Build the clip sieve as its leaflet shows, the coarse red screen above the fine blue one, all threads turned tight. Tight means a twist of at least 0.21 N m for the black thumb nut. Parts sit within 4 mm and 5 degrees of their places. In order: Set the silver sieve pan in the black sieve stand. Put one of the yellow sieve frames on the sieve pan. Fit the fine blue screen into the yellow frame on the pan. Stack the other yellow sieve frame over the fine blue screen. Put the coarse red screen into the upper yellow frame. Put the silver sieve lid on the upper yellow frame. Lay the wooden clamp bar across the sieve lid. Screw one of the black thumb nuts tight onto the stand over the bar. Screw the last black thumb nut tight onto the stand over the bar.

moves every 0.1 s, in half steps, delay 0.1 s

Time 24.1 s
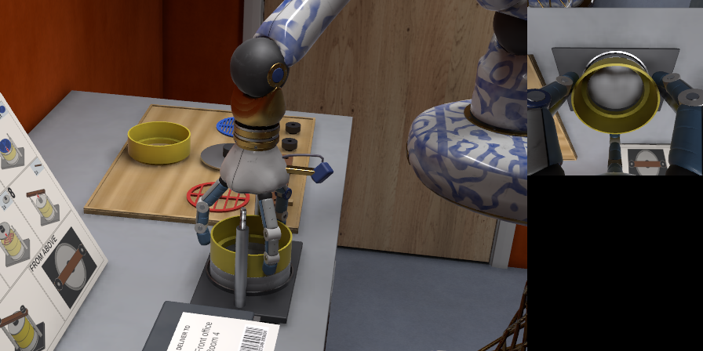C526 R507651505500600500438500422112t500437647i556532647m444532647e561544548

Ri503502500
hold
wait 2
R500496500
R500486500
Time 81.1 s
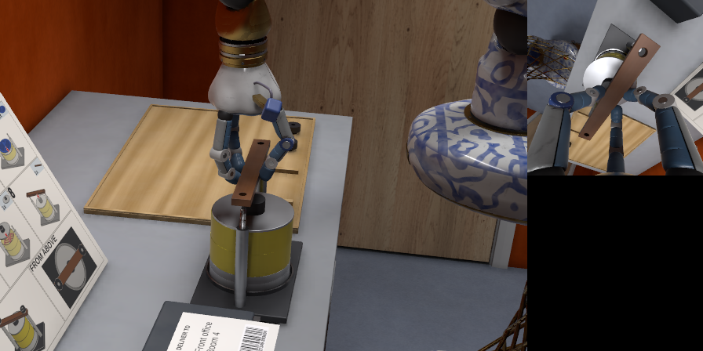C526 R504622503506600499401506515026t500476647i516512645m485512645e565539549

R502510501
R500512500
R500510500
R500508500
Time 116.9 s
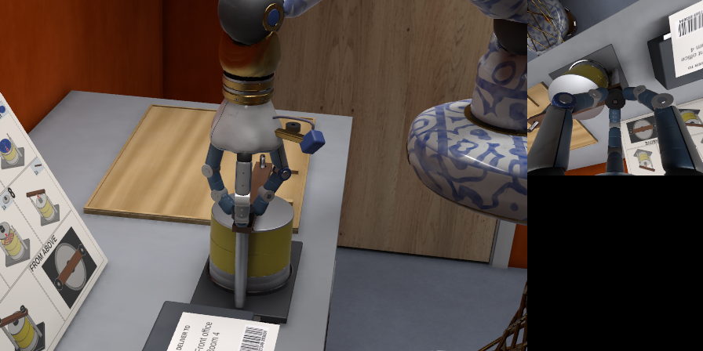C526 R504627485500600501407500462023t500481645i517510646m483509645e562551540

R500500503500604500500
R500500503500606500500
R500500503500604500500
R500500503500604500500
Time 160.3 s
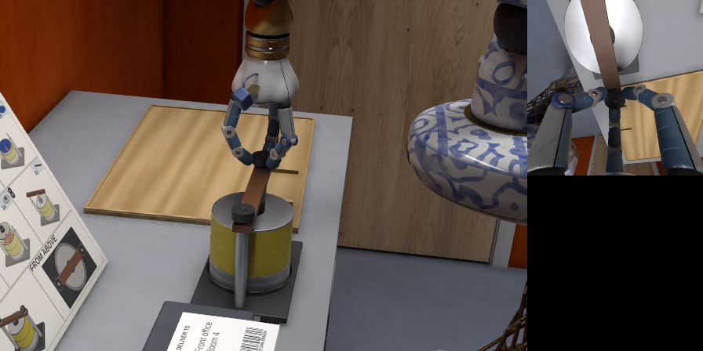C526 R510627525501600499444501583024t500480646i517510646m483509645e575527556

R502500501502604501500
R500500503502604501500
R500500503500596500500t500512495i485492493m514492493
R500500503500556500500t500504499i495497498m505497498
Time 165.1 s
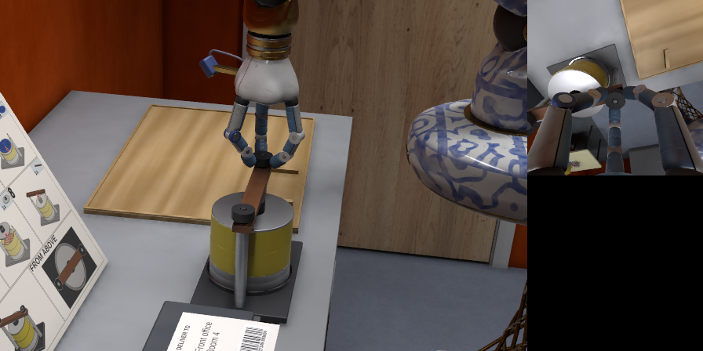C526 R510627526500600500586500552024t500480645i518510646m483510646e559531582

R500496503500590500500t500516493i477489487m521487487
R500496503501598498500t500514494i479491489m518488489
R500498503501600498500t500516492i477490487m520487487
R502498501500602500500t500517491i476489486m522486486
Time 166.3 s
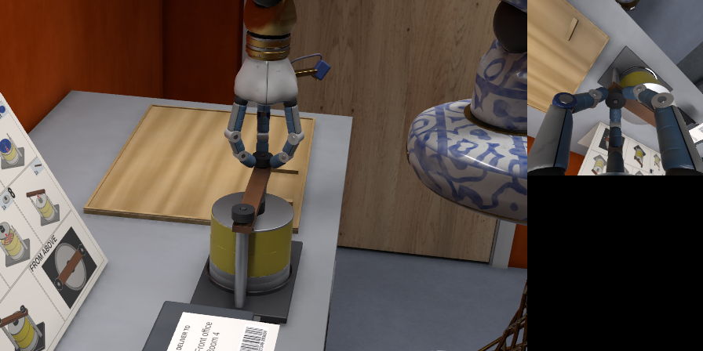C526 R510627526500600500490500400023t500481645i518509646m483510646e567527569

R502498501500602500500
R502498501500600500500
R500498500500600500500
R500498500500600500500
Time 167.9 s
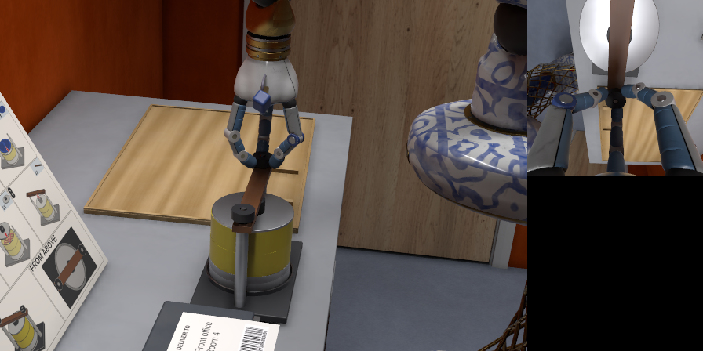C526 R510627525500600500417500556023t500481645i519507646m485512646e575527557

hold
Rt501516492i471497485m516478486
Rt501510496i484494493m510486493
Rt500502499i497500499m502498499
Rt500499500i500501500m500501500
Rt500499500i500502500m499501500
Rt500498500i500502500m498500500
Rt500498500i501502500m497500500
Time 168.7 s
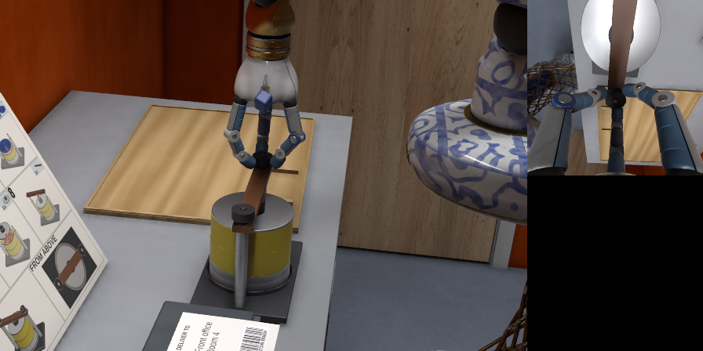C526 R510627525500600500417500556027t500479646i521508646m484513646e575527557

Rt500494500i503504500m493502500
Ri503505500m494501500
Rm495501500
hold
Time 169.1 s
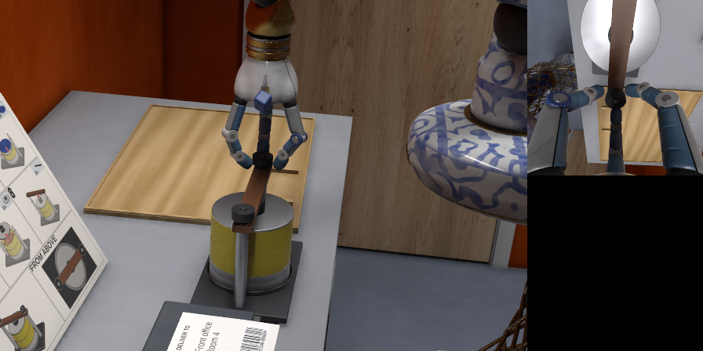C526 R510627526500600500417500556037t500473646i523512646m478514646e575527557

R500494500
R500484500m499500500
R504470501t500494500i504503500m495502500
R517450498t500490500i509505500m491505500
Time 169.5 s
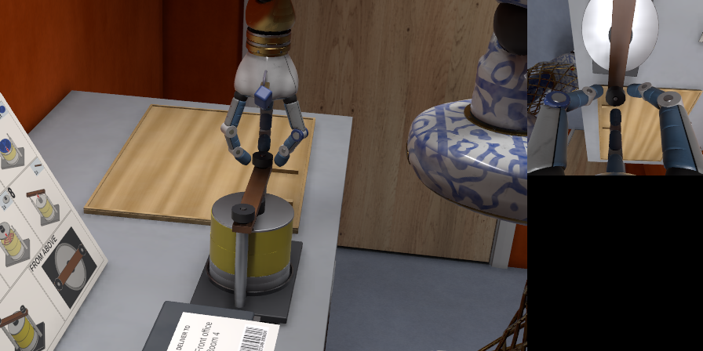C526 R510625526500600500417500556039t500472646i524514646m476514646e575526557

R535434495i508505500
R549424493
R555424493m497501500
R553430492
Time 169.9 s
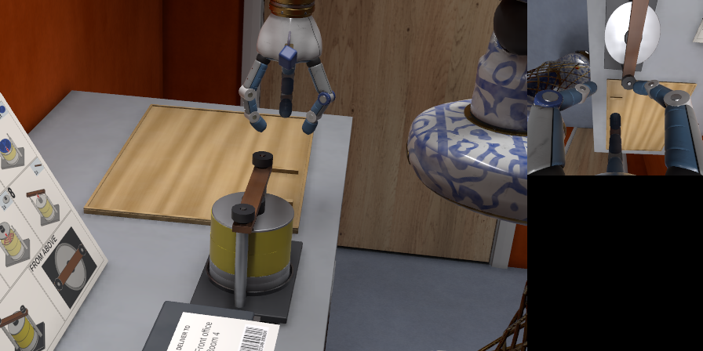C526 R518610524500600499417500556058t500463646i532518646m468519646e584520561

R545442492
R529460495
R517478498
hold
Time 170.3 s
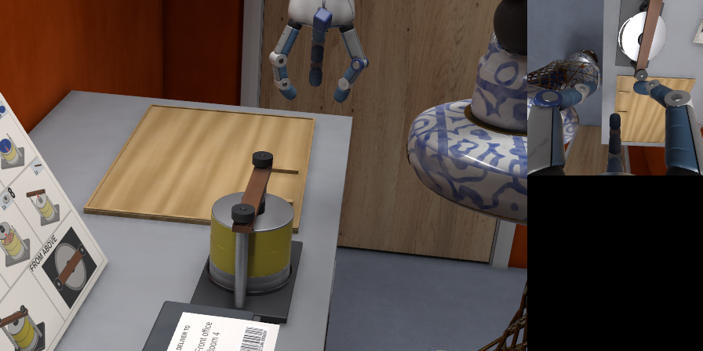C526 R527599523500600500417500556059t500463646i533519646m467519646e592515566

hold
R500500500
hold
hold
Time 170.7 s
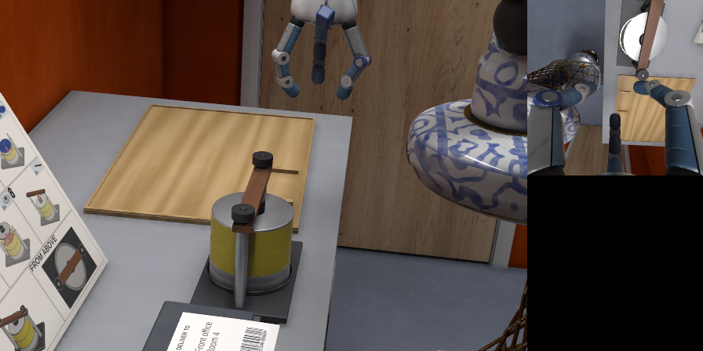C526 R527599523500600500417501556059t500463646i533519646m467519646e593515567

hold
hold
hold
hold
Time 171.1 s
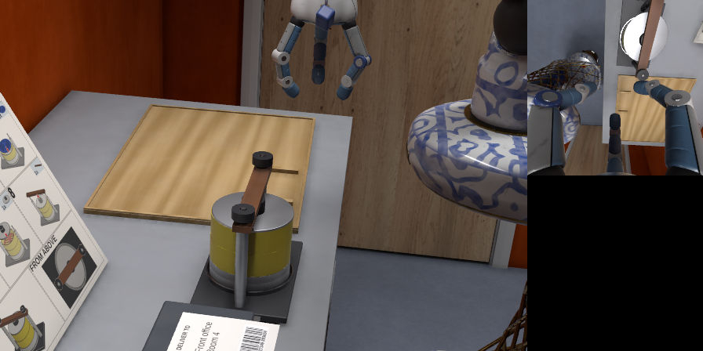C526 R527599523500600500417501556059t500463646i533519646m467519646e593515567

done
